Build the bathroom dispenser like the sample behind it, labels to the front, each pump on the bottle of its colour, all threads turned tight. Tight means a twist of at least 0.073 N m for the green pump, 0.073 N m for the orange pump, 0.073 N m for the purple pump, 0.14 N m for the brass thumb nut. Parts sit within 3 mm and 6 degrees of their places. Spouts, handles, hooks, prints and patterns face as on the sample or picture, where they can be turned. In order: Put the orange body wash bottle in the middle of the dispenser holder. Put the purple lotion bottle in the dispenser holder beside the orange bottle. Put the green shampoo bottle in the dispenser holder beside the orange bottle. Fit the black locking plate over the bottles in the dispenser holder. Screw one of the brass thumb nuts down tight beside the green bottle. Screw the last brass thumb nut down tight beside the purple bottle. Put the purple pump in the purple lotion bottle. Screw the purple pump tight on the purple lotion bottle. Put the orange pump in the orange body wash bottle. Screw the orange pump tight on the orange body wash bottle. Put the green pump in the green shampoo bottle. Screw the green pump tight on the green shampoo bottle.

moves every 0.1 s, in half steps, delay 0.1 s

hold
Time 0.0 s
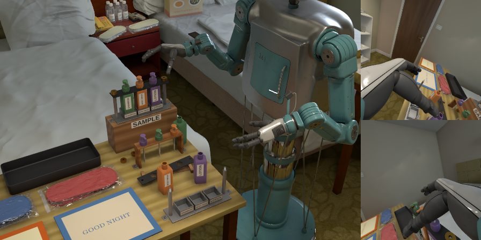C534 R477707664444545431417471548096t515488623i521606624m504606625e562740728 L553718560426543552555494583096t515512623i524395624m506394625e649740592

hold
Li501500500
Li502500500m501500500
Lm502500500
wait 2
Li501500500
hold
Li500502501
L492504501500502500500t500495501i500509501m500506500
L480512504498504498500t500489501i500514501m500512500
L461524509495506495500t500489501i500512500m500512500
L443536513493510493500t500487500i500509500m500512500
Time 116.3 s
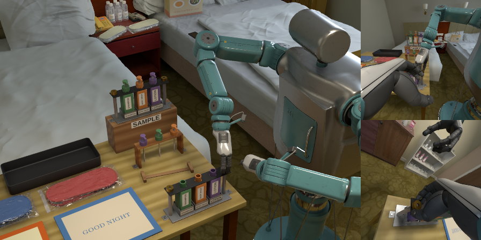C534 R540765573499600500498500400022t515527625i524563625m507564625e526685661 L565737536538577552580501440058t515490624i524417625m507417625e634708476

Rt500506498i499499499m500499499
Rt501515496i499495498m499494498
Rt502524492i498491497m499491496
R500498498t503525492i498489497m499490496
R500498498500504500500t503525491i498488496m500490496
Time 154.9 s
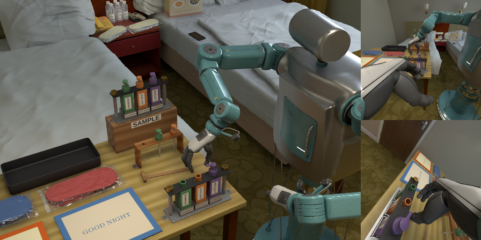C534 R516756563500600501404500472043t512518625i524575626m507575625e528691641 L580736499538577552580500441058t515490624i524417625m507417625e649705475

R539498471t503501500e512494464
R547498490t503500500
R544498513
R538500530
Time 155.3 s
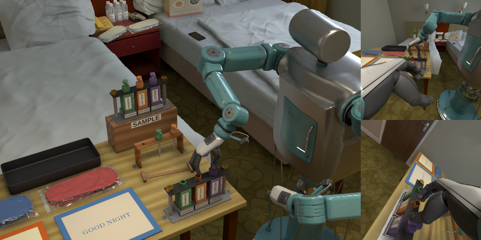C534 R525755560500600500404500472041t516519625i524575626m507575625e529690636 L581736499538577552580500441058t515490624i524417625m507417625e649705475

R519500542
R500500548
R479500543t499499500
R464500533e492492537
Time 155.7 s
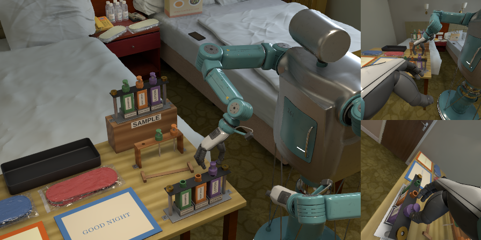C534 R526755569500600500404500472042t517518625i524575626m507575625e527689644 L581736499538577552580500441058t515490624i524417625m507417625e649705475

R453498512t498499499
R453498492
R462500470t499501500
R477500459
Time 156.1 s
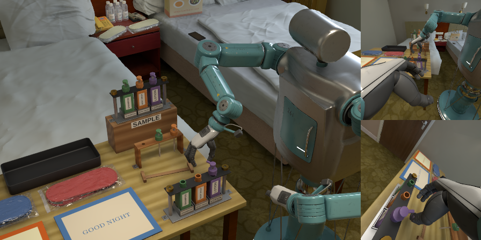C534 R517755570500600501404500472043t515517624i524575626m507575625e527689647 L580736499538577552580500441058t515490624i524417625m507417625e649705475

R498500452
R519500455
R534500468
R544498484e509494475
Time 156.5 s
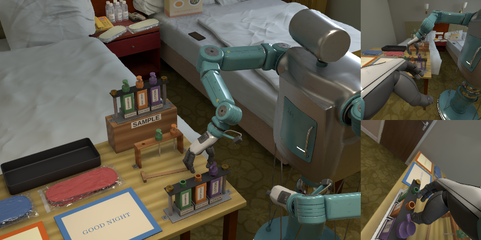C534 R519755560500600501404501472042t515518624i524575626m507575625e529691637 L580736499538577552580500441058t515490624i524417625m507417625e649705475

R547498506e503490494
R541498525e497488512
R525500539
R506500548
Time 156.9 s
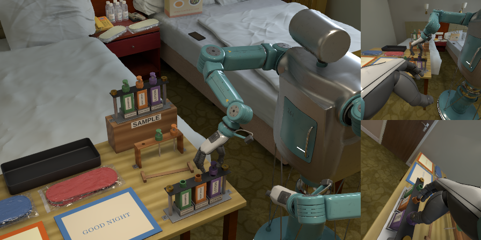C534 R527755564500600500404500472042t515519624i524575626m507575625e529688639 L581736499538577552580500441058t515490624i524417625m507417625e649705475

R485500544t500499500
R468500536
R456500517
R453500498
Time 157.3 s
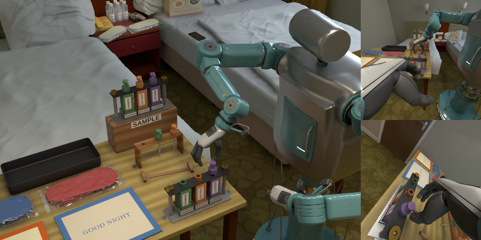C534 R522755571500600500404500472043t515518624i524575626m507575625e527689647 L580736499538577552580500441058t515490624i524417625m507417625e649705475

R459498477
R471498461
R492500455e509500461
R511500454t500501500e513498454
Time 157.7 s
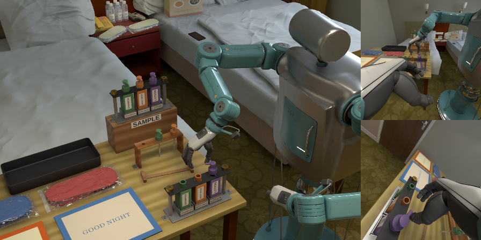C534 R516755566500600501404501472043t515517624i524575626m507575625e527690644 L580736499538577552580500441058t515490624i524417625m507417625e649705475

R530500464e512498462
R542498479 L500500500
R546500500
R540500517
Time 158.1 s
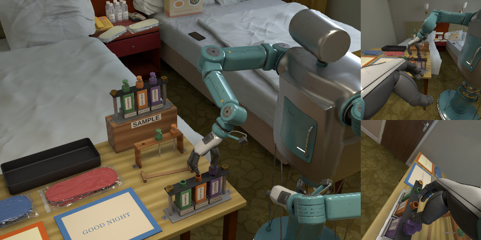C534 R523754560500600501404500472042t515518624i524575626m507575625e529689636 L580736499538577552580500441058t515490624i524417625m507417625e649705475

R527500521
R512498517
hold
R500500502
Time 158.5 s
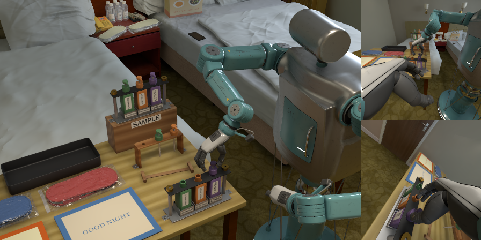C534 R527754563500600500404500472042t515518624i524575626m507575625e529689638 L580737499538577552580500441058t515490624i524417625m507417625e649705475

hold
hold
R505502505
R507502509
hold
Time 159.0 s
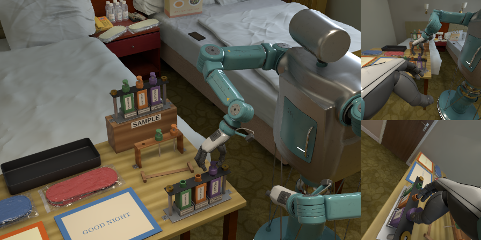C534 R528755564500600500404500472042t515518624i524575626m507575625e529689638 L580737499538577552580500441058t515490624i524417625m507417625e649705475

R500498502
R500488496
R500476496
R497476510
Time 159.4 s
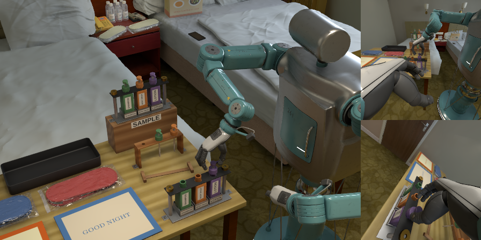C534 R528752564500600500404500472042t515518624i524575626m507575625e529688639 L580737499538577552580500441058t515490624i524417625m507417625e649705475

R493486527e494482531
R484498534
R475508529
R480518519
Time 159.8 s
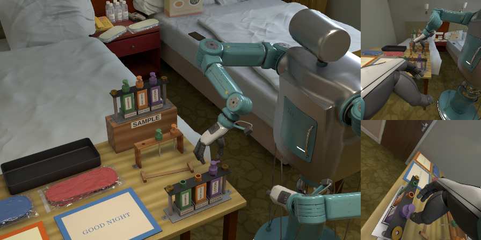C534 R526751569500600500404500472042t515518624i524575626m507575625e528686643 L580736499538577552580500441058t515490624i524417625m507417625e649705475

R491526507
R509518493
R522508483
R523500477
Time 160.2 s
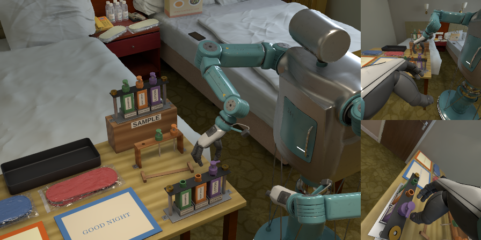C534 R525755570500600500404500472042t515518624i524575626m507575625e527688645 L580737499538577552580500441058t515490624i524417625m507417625e649705475

R517500476
R508500479
R502500484
R500500486
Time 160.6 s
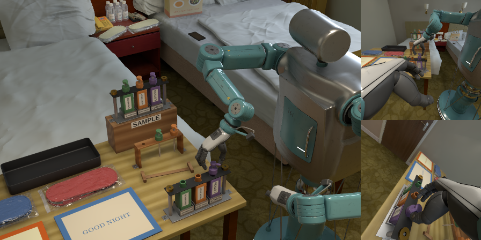C534 R528755565500600501404500472042t515518624i524575626m507575625e528689640 L580737499538577552580500441058t515490624i524417625m507417625e649705475

R496500484
R485500476
R474500469e506500483
R461500479e503498492
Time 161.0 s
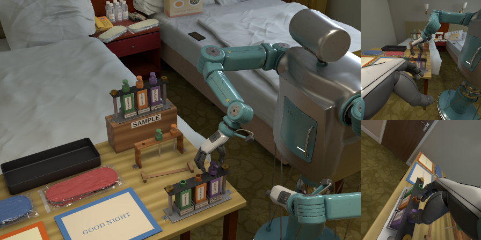C534 R526755561500600501404500472042t515518624i524575626m507575625e529690637 L580736499538577552580500441058t515490624i524417625m507417625e649705475

R453500498
R456502519
R468502534
R487502544
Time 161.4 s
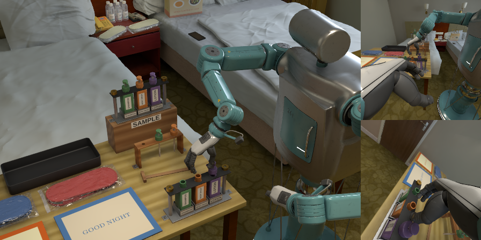C534 R517755563500600501404500472042t515518625i524575626m507575625e528690640 L580737499538577552580500441058t515490624i524417625m507417625e649705475

R506500546
R523500540
R538500528e498490516
R545500507500500500500e503492492
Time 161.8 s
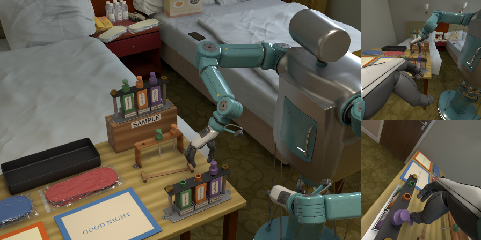C534 R519755570500600500404500472042t515519624i524575626m507575625e527689646 L580736499538577552580500441058t515490624i524417625m507417625e649705475

R547500486t500499500e507494473
R537502469t500499500
R521500457
R498502454
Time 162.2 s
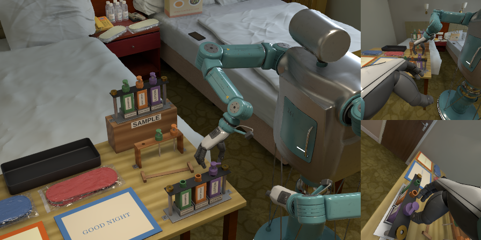C534 R528755565500600500404500472042t515518624i524575626m507575625e528689640 L580737499538577552580500441058t515490624i524417625m507417625e649705475

R481500456
R464500470
R454502487
R453502510
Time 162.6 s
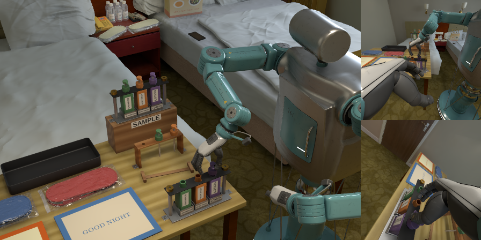C534 R522755559500600501404500472043t515517624i524575626m507575625e529690636 L580737499538577552580500441058t515490624i524417625m507417625e649705475

R461500527
R477500541e489492540
R494500547t500501500e489486546
R516500544
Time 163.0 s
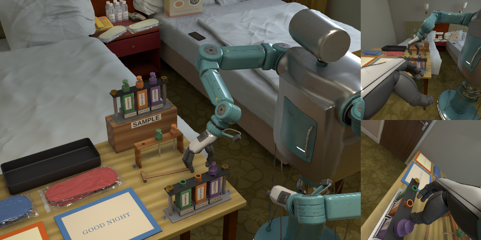C534 R516755566500600500404500472042t516518624i524575626m507575625e527689644 L580737499538577552580500441058t515490624i524417625m507417625e649705475

R532500534
R544502517
R546502496
R541502475t499499500
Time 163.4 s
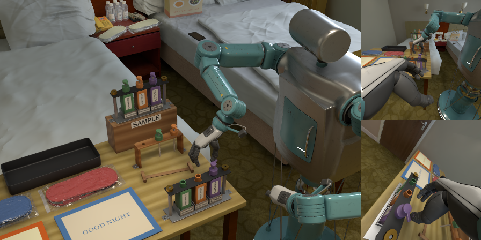C534 R524756570500600500404500472042t515519624i524575626m507575625e527689645 L580737499538577552580500441058t515490624i524417625m507417625e649705475

R530500462
R509500455
R491502457
R484502470t501500500
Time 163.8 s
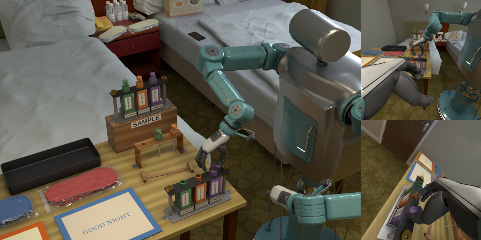C534 R527756562500600501404500472044t513517624i524575626m507575625e529690637 L580737499538577552580500441058t515490624i524417625m507417625e648705475

R486500484
hold
Rt504505500
Rt505507500
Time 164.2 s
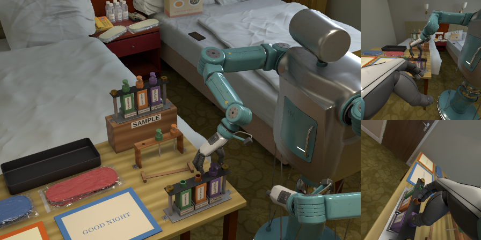C534 R526756560500600501404501472047t513514624i524575626m507575625e529691636 L581736500538577552580500441058t515490624i524417625m507417625e648705475

Rt505508499
Rt506509499
R496498497t506510499
Rt507510499e502492498
Rt507511499
Rt507512499
Rt507513499
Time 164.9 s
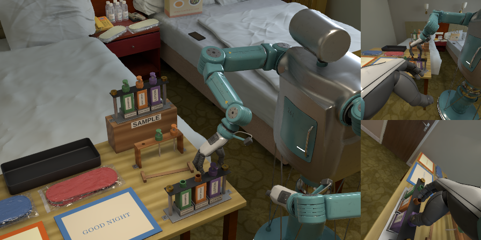C534 R525756560500600501404501471046t513514624i524575626m507575625e529690636 L581736500538577552580500441058t515490624i524417625m507417625e649705475

R500498498
R506498501t508514499
R506488503t508514499
R502474500
R493462511
